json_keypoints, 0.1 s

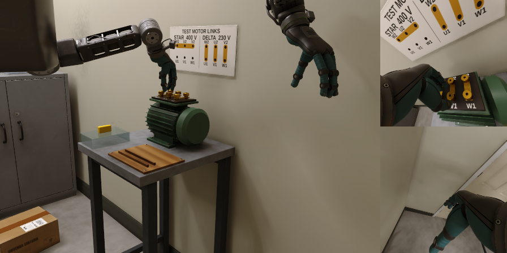R 629 -67 277, 3 3 -100, -7 -100 -3, 96, tips 15 -12 123, 21 106 124, 4 106 125, -13 107 122. L 513 501 205, 0 1 -100, -76 -65 0, 31, tips 15 -24 125, 24 -70 126, 7 -70 125, -10 -40 66. Base. Camera 31 -580 370, 46 85 -26, 88 -47 2
{"right": {"points": [624.9, -70.5, 396.4, 633.0, -9.4, 278.3, 625.0, -125.0, 274.8], "thumb": [14.9, -12.1, 123.1], "index": [21.1, 105.7, 124.2], "middle": [3.9, 106.3, 125.3], "ring": [-12.6, 106.7, 121.6]}, "left": {"points": [513.2, 500.6, 324.5, 493.3, 484.6, 204.5, 532.2, 517.8, 204.6], "thumb": [15.2, -23.9, 124.6], "index": [23.9, -70.1, 125.7], "middle": [6.7, -69.9, 125.1], "ring": [-10.0, -40.3, 65.9]}, "base": [0.0, 0.0, 0.000]}

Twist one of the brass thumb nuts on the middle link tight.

{"right": {"points": [624.7, -70.4, 396.8, 632.7, -9.3, 278.6, 624.7, -124.9, 275.2]}, "left": {"points": [514.8, 493.0, 315.5, 500.3, 473.3, 195.3, 528.9, 515.7, 195.8], "thumb": [15.1, -24.0, 124.6], "index": [24.0, -70.0, 125.7], "middle": [6.7, -69.7, 125.0], "ring": [-10.0, -40.3, 66.0]}}
